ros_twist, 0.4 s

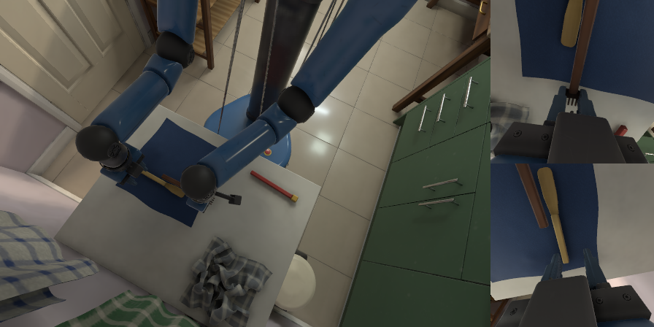R 577 -178 844, 4 0 -100, 100 -2 4, 40. L 541 39 821, 0 0 -100, -100 0 0, 23. Base. Camera 605 140 1521, -30 -6 -95, -45 89 8

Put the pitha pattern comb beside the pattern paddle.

right_twist: {linear: {x: 0.047, y: -0.121, z: 0.020}, angular: {x: -0.01, y: -0.10, z: 0.05}}
right_gripper: {position: 0.040}
left_twist: {linear: {x: -0.002, y: -0.127, z: -0.032}, angular: {x: 0.00, y: 0.00, z: 0.00}}
left_gripper: {position: 0.000}
cmd_vel: {linear: {x: 0.000, y: 0.000}, angular: {z: 0.000}}
